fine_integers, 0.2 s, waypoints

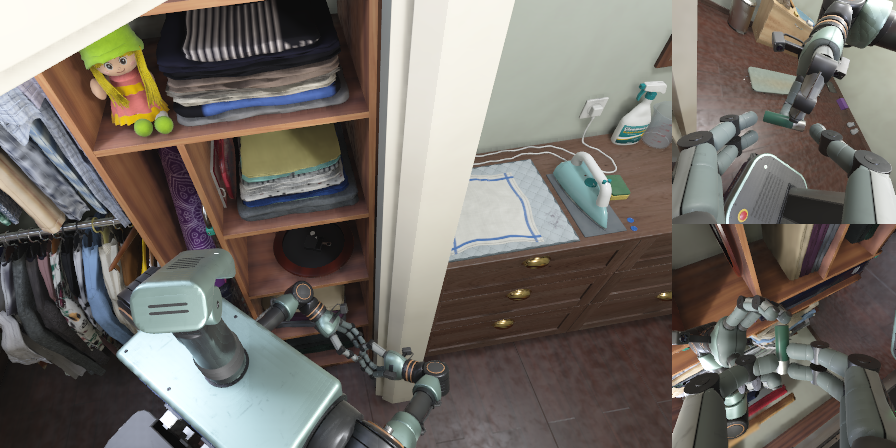R 382 -8 852, -16 93 -33, -30 -37 -88, 8, tips 0 -14 130, 12 11 131, -12 11 131. L 388 13 857, 0 -85 -53, -78 -33 53, 57, tips 0 37 145, 12 -37 147, -12 -37 146. Camera -29 -309 2131, 47 40 -79, 59 -81 -6
38223,-800,85184,-19168,1931,3577,766,0,-1391,12951,1152,1076,13076,-1151,1093,13093,38799,1258,85712,19597,-9412,5290,5686,0,3717,14527,1152,-3690,14669,-1152,-3669,14644

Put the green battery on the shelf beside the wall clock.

38224,-804,85188,-19167,1926,3577,0,0,-406,12329,1151,184,12496,-1152,491,12857,38805,270,85076,19451,-9678,5299,6001,0,3937,14532,1152,-3811,14713,-1152,-3851,14679
